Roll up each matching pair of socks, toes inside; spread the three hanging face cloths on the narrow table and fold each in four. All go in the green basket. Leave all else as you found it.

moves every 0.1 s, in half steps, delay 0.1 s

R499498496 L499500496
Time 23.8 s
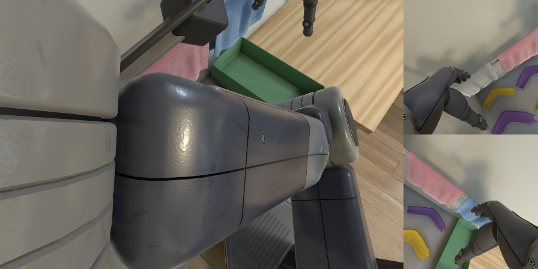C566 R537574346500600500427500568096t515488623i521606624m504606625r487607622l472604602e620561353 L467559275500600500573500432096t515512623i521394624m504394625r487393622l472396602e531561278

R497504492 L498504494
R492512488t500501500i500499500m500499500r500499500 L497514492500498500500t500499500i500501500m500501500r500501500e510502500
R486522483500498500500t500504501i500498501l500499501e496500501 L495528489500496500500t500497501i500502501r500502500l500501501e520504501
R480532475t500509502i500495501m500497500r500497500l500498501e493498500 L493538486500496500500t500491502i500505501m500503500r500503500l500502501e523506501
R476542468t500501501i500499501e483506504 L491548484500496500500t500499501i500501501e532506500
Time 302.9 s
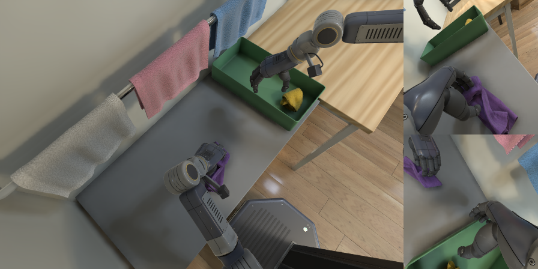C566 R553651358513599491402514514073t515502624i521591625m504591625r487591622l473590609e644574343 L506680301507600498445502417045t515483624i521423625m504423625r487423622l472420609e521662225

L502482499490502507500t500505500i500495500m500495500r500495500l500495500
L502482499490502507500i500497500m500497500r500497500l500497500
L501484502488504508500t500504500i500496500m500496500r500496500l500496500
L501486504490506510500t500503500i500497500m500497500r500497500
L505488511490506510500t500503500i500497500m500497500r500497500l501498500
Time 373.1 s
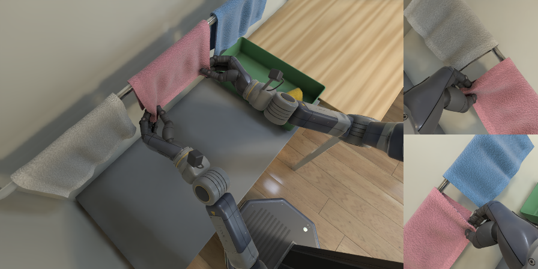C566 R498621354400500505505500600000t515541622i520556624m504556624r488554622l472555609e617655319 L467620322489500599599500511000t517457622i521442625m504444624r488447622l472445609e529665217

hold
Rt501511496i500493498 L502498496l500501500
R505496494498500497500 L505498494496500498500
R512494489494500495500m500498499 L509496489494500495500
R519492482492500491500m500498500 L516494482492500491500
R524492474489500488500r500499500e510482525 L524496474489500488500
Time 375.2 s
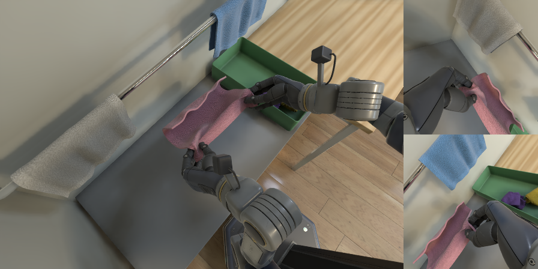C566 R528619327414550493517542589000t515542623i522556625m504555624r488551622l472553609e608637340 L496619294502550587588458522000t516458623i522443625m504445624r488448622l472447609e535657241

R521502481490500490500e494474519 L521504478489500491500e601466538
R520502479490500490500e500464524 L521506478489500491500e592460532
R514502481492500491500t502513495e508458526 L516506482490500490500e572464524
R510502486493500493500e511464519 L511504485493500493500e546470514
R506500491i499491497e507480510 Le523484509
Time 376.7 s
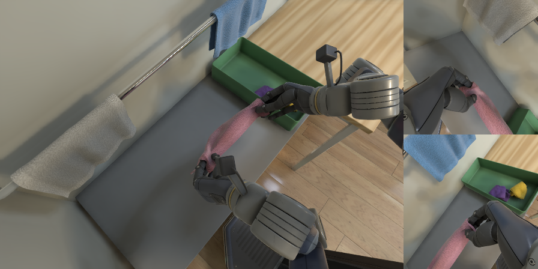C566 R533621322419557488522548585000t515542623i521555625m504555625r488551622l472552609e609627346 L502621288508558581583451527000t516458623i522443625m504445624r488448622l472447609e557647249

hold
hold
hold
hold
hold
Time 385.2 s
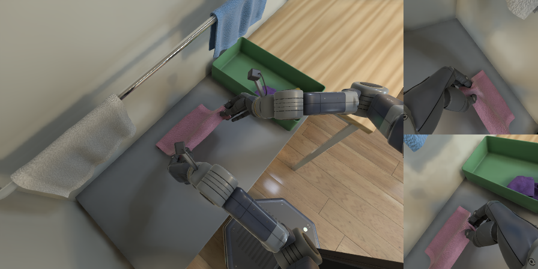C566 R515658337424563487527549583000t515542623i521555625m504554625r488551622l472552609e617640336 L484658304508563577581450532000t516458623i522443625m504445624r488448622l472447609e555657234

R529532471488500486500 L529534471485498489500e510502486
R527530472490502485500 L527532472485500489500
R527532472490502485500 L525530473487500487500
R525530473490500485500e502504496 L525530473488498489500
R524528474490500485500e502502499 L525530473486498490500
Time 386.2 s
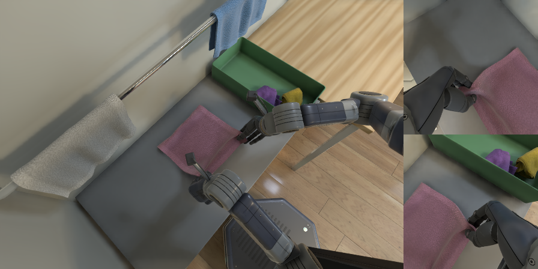C566 R530676323443578474543555571000t515542623i521555625m504555625r488551622l472552609e619644332 L499676290522578559569445547000t516458623i522443625m504445625r488448622l472447609e557660226

R518522480492500488500e500492507 L518522480489500491500
R518520480492500488500e500490510 L518522480489500491500
R515518483493500490500e498498501 L515520483490500492500
R514516485494500492500e499502498 L513516484491500494500t501488496
R511512488494500492500 L513512487492500496500
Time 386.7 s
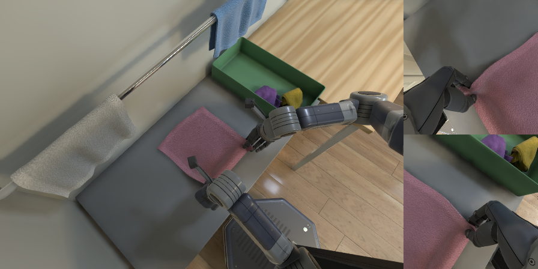C566 R535682318451581469549556567000t515542623i521555625m504555625r488551622l472552609e619644332 L504682285528581551564444553000t516458623i522443625m504445625r488448622l472447609e557660224

R508508490495500493500 L509508492495500496500r500501500
R505506494498500497500 L505506494497500495500t501488495i499510496m500504498
R504502495499500498500
hold
hold
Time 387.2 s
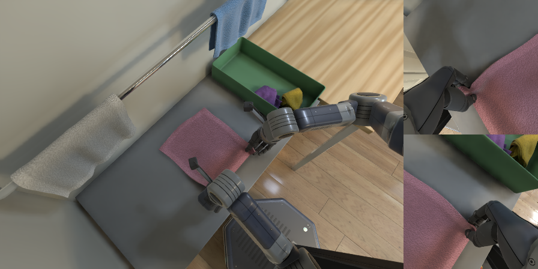C566 R537684317454582466551555565000t515542623i521555625m504555625r488551622l472552609e619644332 L505684284531582548562444555000t516457623i522443625m504445625r488449622l472447609e557660224

hold
Rt502510497i499493498 L501498497t501491496i499509497m501504499
Rt502509497i499494498m500498499 L501498497498500501500t501492497i499508497m501503499
R502496499t501506498i499496498m500499499r500501500l500502500 L499496496t500495498i499506498m500502499r500498500l500499500
R502494499502502499500t501498500i500501499m500503500r500506500l500505500 L499494496t500503500i499500499m500497500r500493500l500494500
R503494501t501492501i500505500m500506501r500508500l500508500 L499494496499498503500t499509502i499497500m500494501r500492500l501491500
R504494499502500499500t501491501r500508500 L498496494t500509502i499496500r500492500
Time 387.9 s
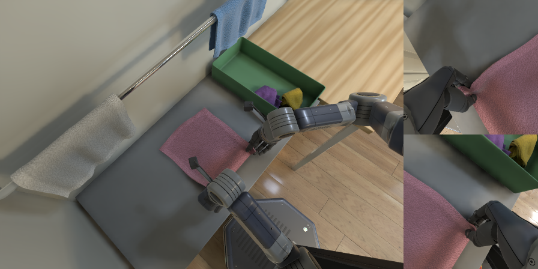C566 R537684317454583467552555565003t515539623i521557625m504557625r488556621l472557609e619644332 L505683283530583547562446556003t515461623i521443625m504442625r488444622l472442609e557660224

R507494500502500496500t500489501i500508500m500507500r500509500l500509500 L499496491498500501500t500511501i500493500m500493500r500492500l500493500
R507496503502500496500t500495501i500504500m500503500r500505500 L498496489497500502500t500505500i500496500m500497500r500495500
R508498504503500498500t500494500i500506500m500506500r500507500l500508500 L493496490t500506500i500494500m500494500r500493500l500493500
R512498507503500498500i500503500m500504500r500504500 L491496487498500504500t500503500i500497500m500497500r500496500l500495500
R513496508503500498500t500494500i500506500m500506500r500506500l500506500 L490496485t500506500i500494500m500494500r500493500l500493500
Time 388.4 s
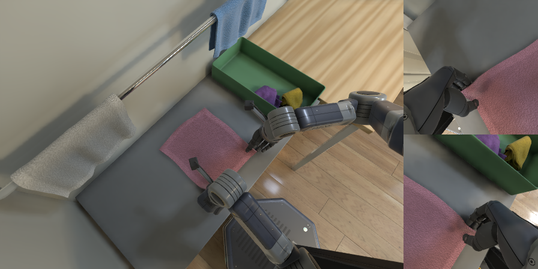C566 R539683319457585469554552567023t515528624i521566625m504566625r488566621l472568609e619643333 L504683281528585545563449558022t515472624i521434625m504434625r488434622l472432609e556661224

R514494510503500498500t500497500i500503500m500503500r500503500l500503500 L490496485497500502500t500503500i500497500m500497500r500497500l500497500
R514492510505500497500t500494500i500506500m500506500r500506500l500506500 L489494483497498502500t500506500i500494500m500494500r500494500l500494500
R511490509504502495500t500496500i500503500m500503500r500503500l500503500 L488490486495498503500t500503500i500497500m500497500r500497500l500497500
R506484513504502495500t500495500i500504500m500505500r500505500l500505500 L486486490496500505500t500505500i500495500m500495500r500496500l500495500
R503480512505500497500t500496500i500503500e491484516 L487480495496500505500r500497500
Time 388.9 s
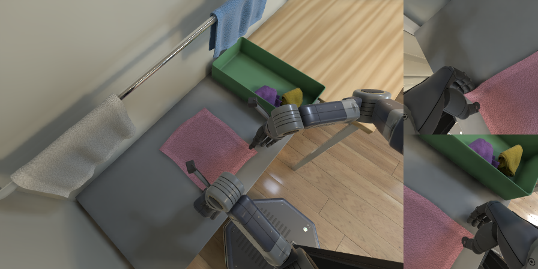C566 R542681322459587472556548568035t515522624i521572625m504572625r487572622l472574609e620642334 L501681278525587542564452560034t515477624i521428625m504428625r488427622l472426609e555661225

R501482509503500498500 L488480496t500503500l500497500e508488526
R502486506503500498500 L493486497497500502500i500499500m500499500e511488524
R502492503 L496492498e506494513
Le502498503
L501500497
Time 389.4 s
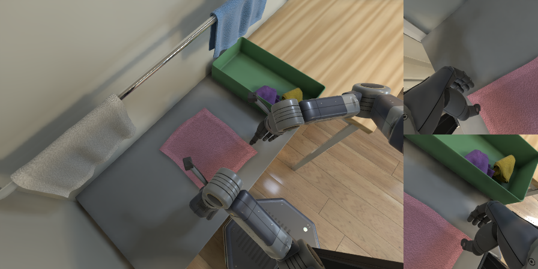C566 R543678324461588474556545569041t515519624i521574625m504575625r487575622l472577609e619639336 L498677277523589540565455561040t515481624i521426625m504425625r488425622l472423609e556658229

hold
hold
hold
R497494499502496499500 L499496498501504502500
R496492501503492501500 L496492501502508503500e508496509
R493488505506486501500 L493488505502514506500e516490516
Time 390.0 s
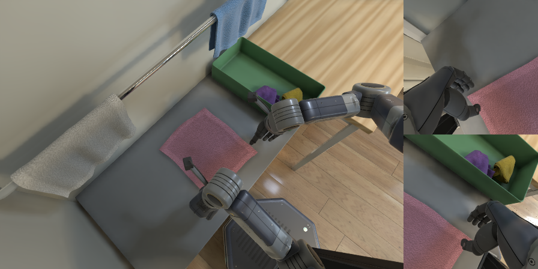C566 R542677325462589474555544571041t515519624i521574625m504575625r487575622l472577609e619639337 L498677277523589540567456560040t515481624i521426625m504425625r488425622l472423609e557658230

R492484506507480500500 L493486507500520507500e515486519
R488482508508476502500 L490484510501524509500e511488517
R487482509511474502500 L489482512501526509500e502494511
R485482510511472502500 L487482513501528512500e493500507
R483482511510472500500 L486484512501528512500t500501500
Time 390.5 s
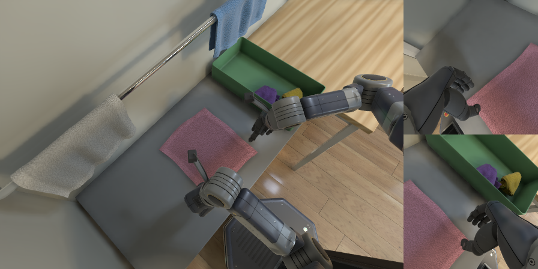C566 R539673327466590474538539584041t515519624i521575625m504575625r487575622l472577609e618633342 L495673280525590535581461543040t515481624i521426625m504425625r488425622l472423609e559656233

R483484511510472500500 L486484512502528511500
R483484511511472502500 L486484515501528509500
R483486511511474502500 L486486515500526510500
R483486511510474500500 L486488515502526511500
R482488512510472500500e500472514 L484490516502528511500
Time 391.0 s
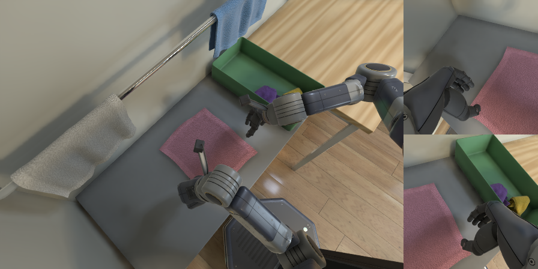C566 R535669331472593474514530594041t515519624i521575625m504575625r487575622l472577609e617627346 L491669284524593529593470520041t515481624i521426625m504425625r488425622l472423609e555657235

R480488514511472502500 L484490516502528511500
R480490514511472502500 L484490516502528511500
R481492515511474502500i500501500m500501500r500501500l500501500 L485492517501528512500i500499500m500499500r500499500
R481494515511474502500 L484494518501526512500
R480496514510472500500 L484496518501526509500
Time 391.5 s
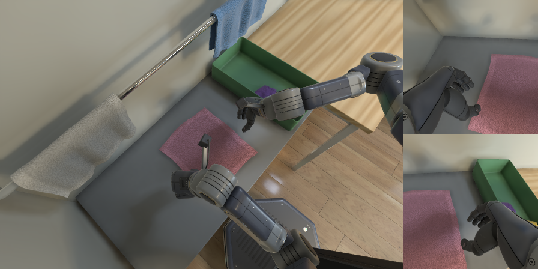C566 R530667336478595477487520597041t515519624i521575625m504575625r487575622l472577609e618621348 L486667290521595523598480493041t515481624i521425625m504425625r488424622l472423609e552657236

R479496512510472500500e501480509 L482498517501528509500
R477498513511472502500e500480507 L482498520502528511500
R476498514511472502500e499484506 L483498521502528511500
R476498514508474502500e499486506 L484500523502528511500
R473498514508474502500 L485500525502526511500
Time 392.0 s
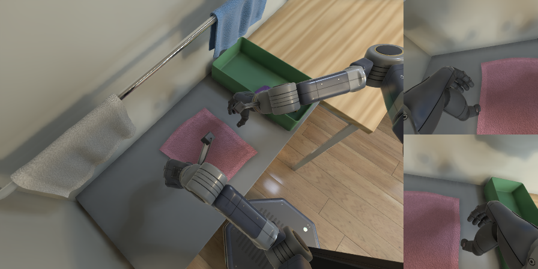C566 R523667340483597481461511592042t515518624i521575625m504575625r487576622l472578609e618616350 L481666296518597518594489467042t515481624i521425625m504424625r488424622l472423609e548657238

R470498513511472502500 L484500526502526511500
R469500511511472502500 L483500528502528511500
R467500513511472502500 L484500530500528510500
R467502513511472502500 L484500530500526510500
R467502513511474502500e483484507 L484502530502526511500
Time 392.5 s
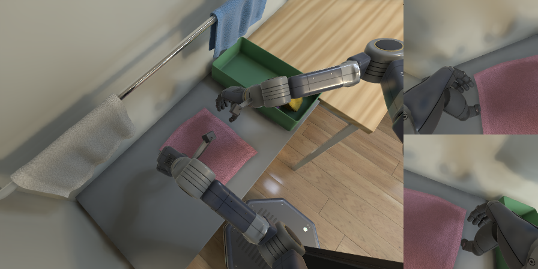C566 R514667345486598487436501577042t515518624i521575625m504575625r487576622l472578609e615613351 L476667305512598514581498441042t515481624i521425625m504424625r488424622l472423609e543656241

R465502512511474502500 L485504532502528511500
R465502512510472500500 L484504533502528511500
R469504511508476502500 L484504530501524509500
R471504510508480502500 L488504525503520508500
R477502506506484501500 L491502518502516506500
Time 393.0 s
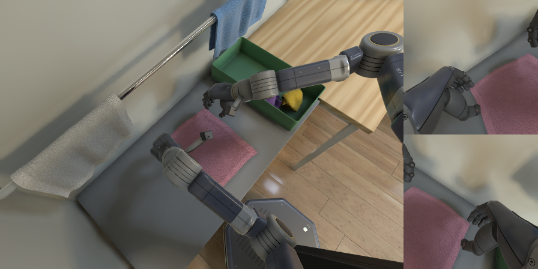C566 R505668349487599492421495560042t515518624i521575625m504575625r487576622l472578609e609610353 L471668313507599512565505424042t515481624i521425625m504424625r488424622l472423609e538654245

R485500503504488502500 L493502512501510504500
L498500504501506502500
R499500498
L501498497
hold
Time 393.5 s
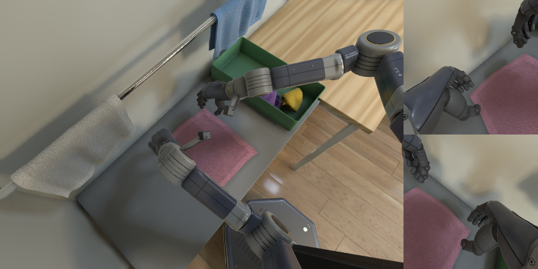C566 R502669350487599494416493554042t515518624i521575625m504575625r487576622l472578609e608610353 L470669316506599512559507420042t515481624i521425625m504424625r488424622l472423609e537653246

L499500498
R496506501501500497500 L495508503
R491516504 L488516508e498492511
R486524507498500497500 L482524512497500499500
R482530512498500497500e470504499 L478530517494500499500
R479536515499500496500e467504498 L475536520494500499500
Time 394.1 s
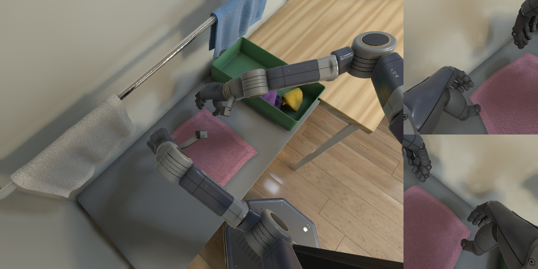C566 R499674352490599492416496554042t515518624i521575625m504575625r487576622l472578609e604611353 L466674319506599510559504420042t515481624i521425625m504424625r488424622l472423609e535651249

R479536512499500496500 L476536519496500498500
R486534507498500494500 L483534511496500498500
R491530504 L490528507496498498500
R497524502501500497500 L495526503
R500522500 L498522501
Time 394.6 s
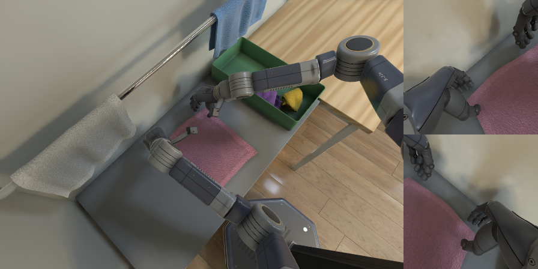C566 R496684355494599491416500554042t515518624i521575625m504575625r487576622l472578609e597614351 L462684323508599506560500420042t515481624i521425625m504424625r488424622l472423609e532649251

R499518498 L501518497
R499512498 L501514497
R501506497 L501508497
R501504497 L501504497
hold
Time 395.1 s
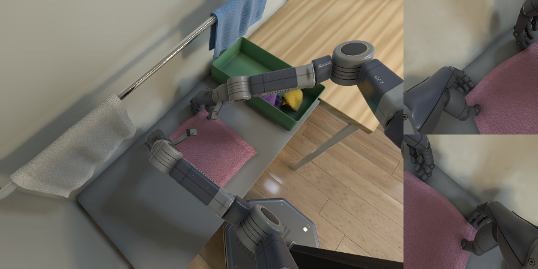C566 R495687355494599492416500554042t515518624i521575625m504575625r487576622l472578609e597616351 L462687323508599506560500420042t515481624i521425625m504424625r488424622l472423609e531650250

hold
R503502498r500497500l501497500 L502502496t501498500i500502500m500502500r500502500l500502500
R507502495t501507500i500497500m500498500r500494500l501494500 L503502493t501496500r500506500l500505500
R505502494t501513498i500493499m500496499 L504502492t500497500i500503500m500503500r500504500l500503500
R505502494t501517497i500491499m500495499 L504502492t500496500r500505500l500505500
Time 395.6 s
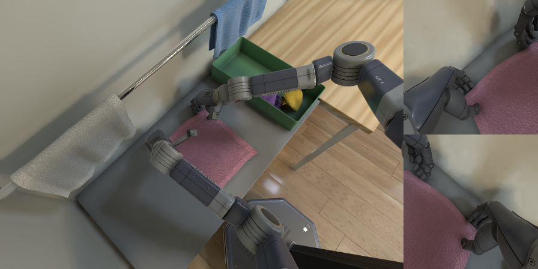C566 R496687354495599492416500554030t515526623i521571625m504573625r487570622l473572609e597616351 L463687322508599506560500420036t515478624i521427625m504427625r488429622l472426609e532651249

R505502494t501515497i500491499m500494499r500497500l500497500e501496502 L505502494t501490498i500505499m500503499r500503500
R505500494t501510497i500493499m500495499r500496500l500496500 L505502494t501484497i500508499m500505499r500504500l500504500
R505498497t500507498i500494499m500495499r500495500l500495500 L503502493t501485497i500508499m500505499
R505498497t500505499m500495500r500495500l500495500 L503500493t501489497i500507499m500505499r500503500l501503500
R504498495i499496499 Lt500493498i500506499m500505499r500504500l501504500
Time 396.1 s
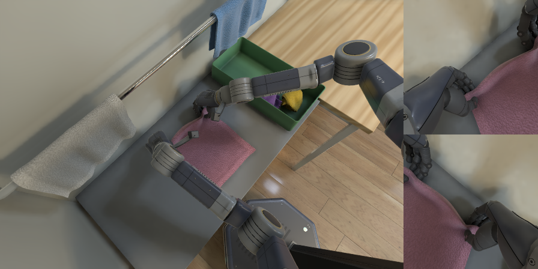C566 R497687354494599492416500554009t516540620i521562624m504566624r487565622l473567610e599615351 L463687321508599506560500420013t516462621i521435624m504433624r488433622l472431609e533652248

R504498495t500504499i499496499m500497500r500497500l500497500 L504498495t500495499i500506499m500505500r500505500l500505500
Rt500504499i500496499m500497499r500497500l500497500
R502500496i500496499r500497500 L501500494t500496499i500504499m500503499r500503500l500503500
Ri500496500m500497500l500498500 Lt500496499i500505499m500504499r500503500l500503500
R502498496t500504499
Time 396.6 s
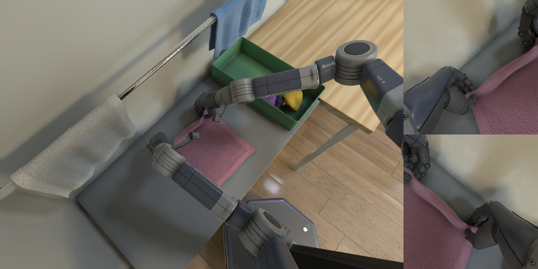C566 R498687353494599492416500554005t517542620i521561624m504562624r487561622l473563610e599616351 L464687320508599506560500420005t517458620i521439624m504437624r488439622l472437609e533652248

Ri500495499r500499500l500499500 L502498496t499496499l500502500
Rt500505499i500494499m500498500r500498500l500498500 Lt499495499i499505499m500503500r500502500l500502500
R502498499t500506498i500494498m500497499
Rr500498500l500498500 Lt500494498i499506498m500503499l500502500
Rt500507498i500494498m500497499r500498500l500498500 Li500507498m500503499r500502500
Lt500493498l500502500
hold
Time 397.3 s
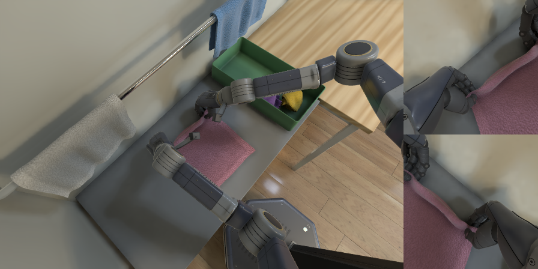C566 R498687353494599492416500554003t517542621i521560625m504560624r487557622l472559610e599616351 L464687320508599506560500420002t517458621i521440625m504440624r488443622l472441609e533652248

Ri499493498r500499500 L501498497m500503499
R501498497m500497500 Li499508498r500501500
Rt499507498l500499500
Ri500492498m500496499 Lt500493497m500503499l500501500
Rr500499500 Lt500492497i500509497r500501500
R502498499t500508497l500499500 Lm500503499
R503494498t500509497i500491498m500496499r500498500 L501496497
R504490495501500502500i500491497l500499500 L502490496501500502500
R504484492502500503500 L504484492m501503499
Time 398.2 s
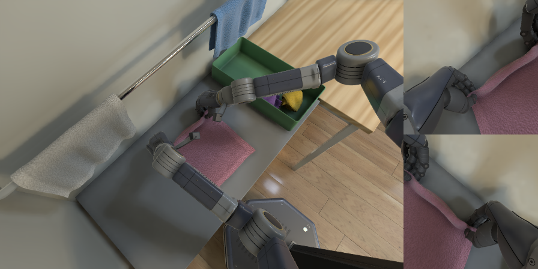C566 R499686353494599492416499554002t517542622i521559625m504559625r487555622l472557610e600615351 L464686320508599507560501420002t517458622i521440625m504441624r488445622l472443609e534652247

R506480491502500503500t500510496i499491497m501495498r500499500l500498500 L508480490504502502500
R511472488503500505500 L513472487505502504500
R516466484506500508500 L515466483506500505500
R520462479506500508500e530496501 L517462479509500506500m500503499
R522462475506500508500e530494501 L522464475509500506500
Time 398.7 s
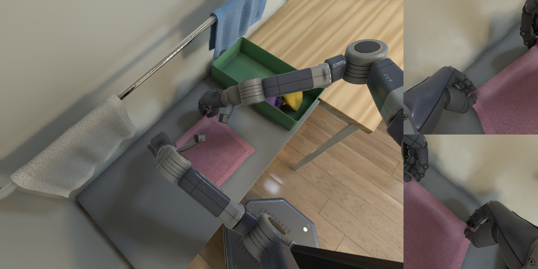C566 R502677349487599496416491554002t517542622i521560626m504558625r488554622l472555610e607615351 L468677316503599513559509420002t517458622i521440625m504442625r488445622l472443609e537655243

R524466474507500510500 L525466473509500506500l501501500
R527470472507500510500 L526470470509500506500r500501500
R531474467506500508500 L530474465509500506500e519518458
R533476463507500510500 L533476463512500507500
R536480461507500510500 L536478461512500507500
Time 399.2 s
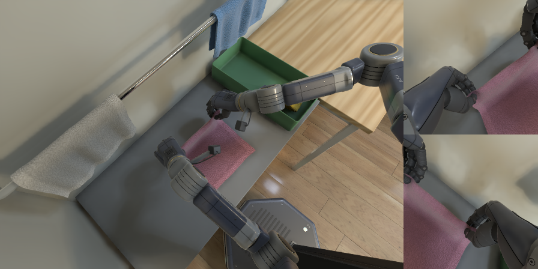C566 R509670342478598502418481554002t517542622i521560626m504558625r488554622l472555610e618618349 L475670309497598521559519421002t517457622i521440625m504441625r488446622l473444609e542661231

R538484460507500510500e542524481 L538484457510500508500
R538494460507500510500e542526476 L537494458510500508500
R538502460507500510500 L537502458509500506500
R538512460507500510500 L537512458509500506500
R538518460507500510500 L537518458510500508500
